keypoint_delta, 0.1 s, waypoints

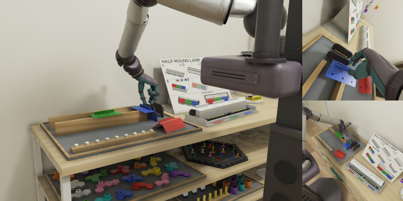R -12 274 1211, 2 100 0, 87 -1 50, 15, tips 15 32 124, 24 62 126, 6 62 125, -10 40 66, -21 39 60. Base. Camera 369, 0 22 98, 100 -1 0

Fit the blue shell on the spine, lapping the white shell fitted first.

R490500498500499499498500502t500499500i500501500m500501500r500500499l500500500 B500500500
